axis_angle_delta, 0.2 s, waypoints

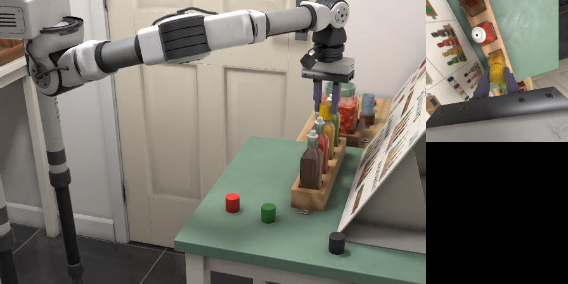R 836 144 168, 0 0 -100, -96 28 0, 30. Base. Camera 892 -1272 712, -21 89 -41, 98 22 -3

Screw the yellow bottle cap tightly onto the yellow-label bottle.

position: 0.0 -0.1 -0.1; rotation: 0.02 -0.52 -0.85 0.5; gripper: 5.0
base: 0.0 0.0 0.0
